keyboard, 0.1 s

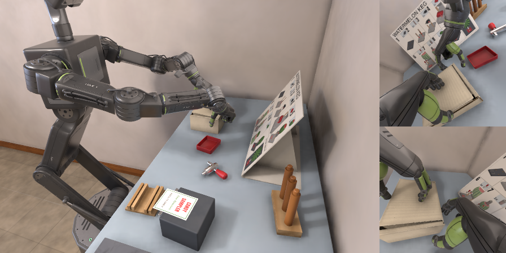R 101 509 892, -23 93 30, 80 1 60, 60, tips 15 10 124, 24 84 125, 6 85 125, -10 40 66, -21 39 59. L 41 472 988, -4 100 2, -91 -5 40, 62, tips 13 -7 124, 20 -86 126, 5 -83 125, -12 -89 121, -27 -96 107. Base. Camera 571, -3 51 86, 100 5 0

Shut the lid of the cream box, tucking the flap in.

R> x1 L> z2 thumb 1 -1 1 index 1 -2 0 middle 0 -1 1
